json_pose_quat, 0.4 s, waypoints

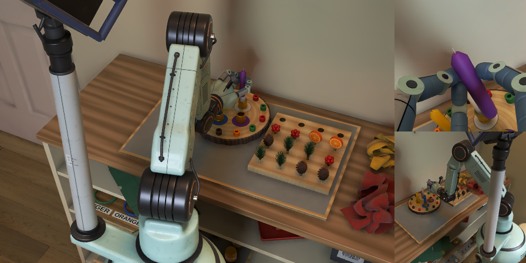R 575 78 218, 99 -9 -7, -11 -53 -84, 12, tips 0 -9 146, 21 15 148, -8 3 142. Base. Camera -690 -456 1258, 64 35 -68, 45 -89 -4
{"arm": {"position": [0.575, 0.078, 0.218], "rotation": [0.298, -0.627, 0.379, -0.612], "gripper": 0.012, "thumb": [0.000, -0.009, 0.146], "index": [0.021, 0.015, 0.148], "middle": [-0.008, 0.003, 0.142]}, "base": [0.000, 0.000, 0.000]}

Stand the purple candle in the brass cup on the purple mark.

{"arm": {"position": [0.577, 0.079, 0.152], "gripper": 0.000, "thumb": [0.000, -0.002, 0.144], "index": [0.008, 0.004, 0.142], "middle": [-0.004, 0.004, 0.141]}}
